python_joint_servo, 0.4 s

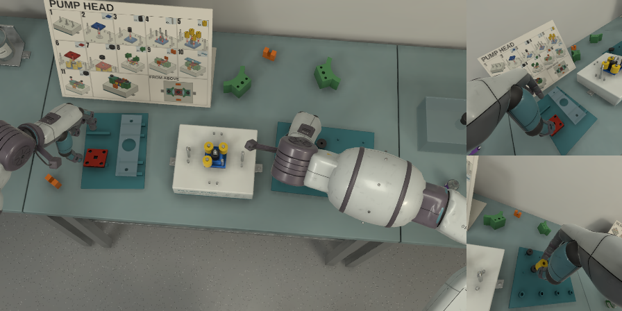R joints 148 41 -101 118 70 -91 99, 722 -108 147, 0 1 -100, 92 -39 0, 7, tips 21 38 153, 24 75 155, 9 55 79. L joints -14 99 61 110 100 -60 18, 684 413 160, -5 -20 -98, -97 24 0, 43, tips 21 -15 153, 21 -101 154, 8 -55 93. Torso joints 292. Base. Camera 250 21 1437, 32 2 -95, 8 -100 1
right.servo_j([2.581, 0.716, -1.756, 2.053, 1.222, -1.590, 1.720])
right.gripper.move(0.007)
right.move_thumb(0.021, 0.038, 0.153)
right.move_index(0.024, 0.075, 0.155)
right.move_middle(0.009, 0.055, 0.079)
left.servo_j([-0.241, 1.721, 1.064, 1.928, 1.743, -1.045, 0.317])
left.gripper.move(0.043)
left.move_thumb(0.021, -0.015, 0.153)
left.move_index(0.021, -0.101, 0.154)
left.move_middle(0.008, -0.055, 0.093)
torso.move(0.292)
base.move(0.000, 0.000, 0.000)

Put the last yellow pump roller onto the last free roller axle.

right.servo_j([2.607, 0.436, -1.703, 1.939, 1.376, -1.805, 2.054])
right.gripper.move(0.000)
right.move_thumb(0.022, 0.046, 0.151)
right.move_index(0.025, 0.068, 0.153)
left.servo_j([-0.242, 1.720, 1.063, 1.928, 1.744, -1.042, 0.317])
left.move_thumb(0.021, -0.014, 0.153)
